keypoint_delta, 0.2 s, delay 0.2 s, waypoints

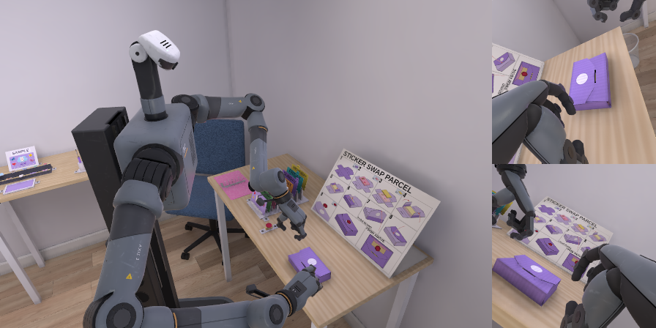R 147 780 591, 36 82 46, 69 -56 46, 17, tips 17 23 107, 26 70 109, 6 44 75, -13 41 67. L 126 785 824, -9 99 8, -82 -12 56, 23, tips 17 -19 108, 26 -74 109, 6 -44 75, -13 -40 67. Base. Camera 852, -2 50 86, 100 5 0

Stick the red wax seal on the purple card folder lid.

R481476453522493499517481508t500500500i500500500m500500500r500500500 L452510589518505499512498477t500500499i501500500m500500500r500500499 B500500500
